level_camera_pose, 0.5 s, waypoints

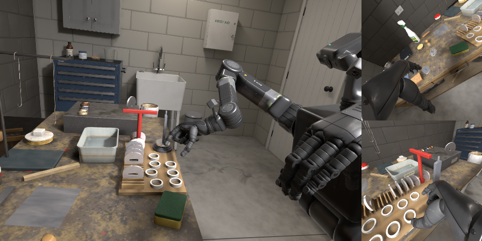R 21 346 733, -49 76 -43, -69 -4 72, 48, tips 15 4 124, 15 90 126, 6 44 74, -10 40 66, -21 39 60. L 232 173 301, 0 100 0, 99 0 16, 96, tips 15 12 123, 21 -106 124, 4 -106 125, -13 -107 122, -28 -104 102. Base. Camera 411, 4 32 95, 99 -12 0
R505586433451576457431496572048t500500500i500500500m500500500r500500500l500500500 L558543325500600500599500516096t500500500i500500500m500500500r500500500l500500500 B500500500

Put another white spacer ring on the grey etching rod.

R504592424467582453418500558048t500499500
